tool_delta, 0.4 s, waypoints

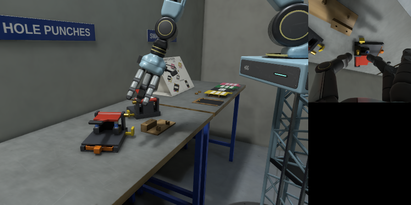R -55 203 842, -38 93 -3, -8 -7 -99, 42, tips 0 -34 175, 30 121 160, 0 31 178, -30 120 160. Base. Camera 378, 0 26 96, 100 1 0

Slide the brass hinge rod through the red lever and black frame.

R501501490500501500503t500498500i500504497m500502500r500504496 B500500500
